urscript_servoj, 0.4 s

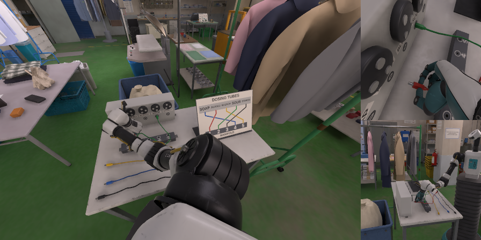R joints 32 16 67 -8 -98 144, 525 -451 882, 51 -5 -86, -73 -55 -40, 3, tips 18 33 107, 21 56 109, 7 45 62, -10 43 56, -22 42 51. Torso joints 408. Base. Head -67 45. Camera 27 -79 1514, 27 -65 -71, -92 -39 1
servoj([0.5575, 0.2793, 1.1736, -0.1433, -1.7191, 2.5128])
rq_move(248)
set_thumb([0.018, 0.033, 0.107])
set_index([0.021, 0.056, 0.109])
set_middle([0.007, 0.045, 0.062])
set_ring([-0.010, 0.043, 0.056])
set_little([-0.022, 0.042, 0.051])
set_torso([0.408])
set_base([0.000, 0.000, 0.0000])
set_head([-1.1692, 0.7800])

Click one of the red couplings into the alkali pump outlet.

servoj([0.6995, 0.3054, 0.9471, -0.1056, -1.6796, 2.4958])
rq_move(254)
set_thumb([0.021, 0.044, 0.101])
set_index([0.022, 0.044, 0.101])
set_middle([0.006, 0.045, 0.062])
set_ring([-0.010, 0.043, 0.055])
set_little([-0.021, 0.041, 0.051])
